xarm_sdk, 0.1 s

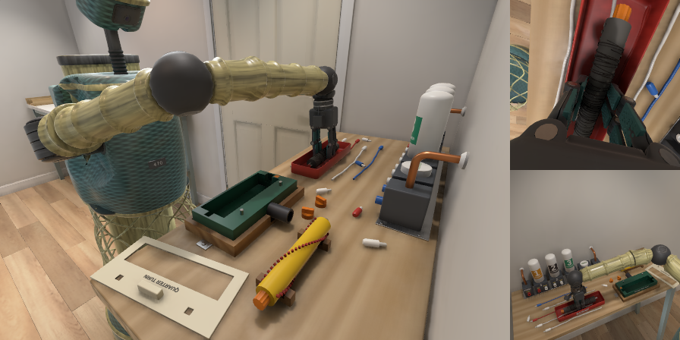R 576 434 40, 10 2 -99, 98 14 10, 36. Camera 984 -297 335, -66 63 -41, 70 71 -3
arm.set_servo_cartesian([576.0, 434.3, 40.1, 174.0, -0.3, 98.0])
arm.set_gripper_position(271)

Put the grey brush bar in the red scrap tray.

arm.set_servo_cartesian([575.7, 433.5, 36.9, 174.0, -0.3, 98.0])
arm.set_gripper_position(348)
